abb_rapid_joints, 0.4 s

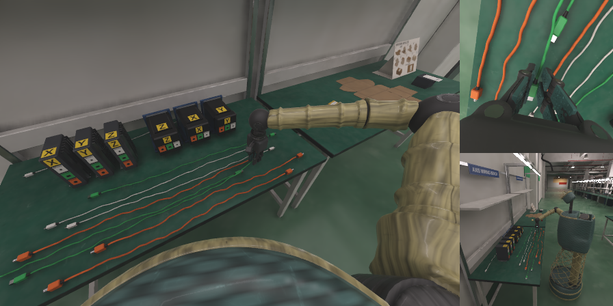R joints 100 51 68 118 -93 -76 126, 646 -207 62, 2 -3 -100, 87 50 0, 15. Torso joints 629. Base. Head -8 47. Camera 129 -11 677, 68 -9 -73, -14 -99 0
MoveAbsJ [99.5,51.3,68.2,117.9,-93.0,-75.8,126.3], vmax, fine, tool0;
g_MoveTo 14.8;
Set_torso [628.9];
Set_base [0.0,0.0,0.0];
Set_head [-7.9,46.9];

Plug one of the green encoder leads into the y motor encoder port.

MoveAbsJ [100.9,48.1,70.5,112.7,-89.3,-77.2,96.0], vmax, fine, tool0;
g_MoveTo 0.4;
Set_torso [630.0];
Set_base [0.2,0.0,0.0];
